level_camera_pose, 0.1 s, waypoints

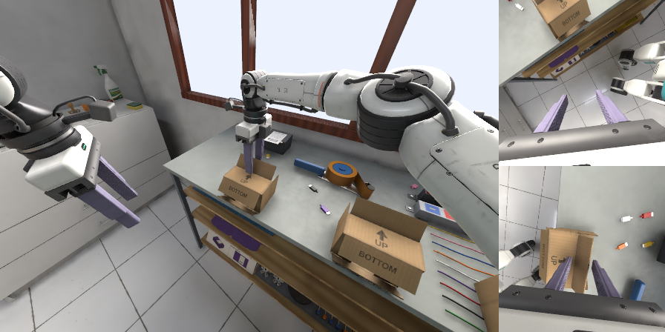R 16 354 460, 0 100 0, 56 0 83, 50. L -258 289 229, 14 98 11, 52 2 -86, 70. Base. Head -7 38. Camera 478, 0 61 79, 100 0 0
R504589365500600500556500583050 L436572307514598511552502414070 B500500500 E500500

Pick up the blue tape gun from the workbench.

R506571357500600499556501583050 L424567302501600501547501412070 E501500
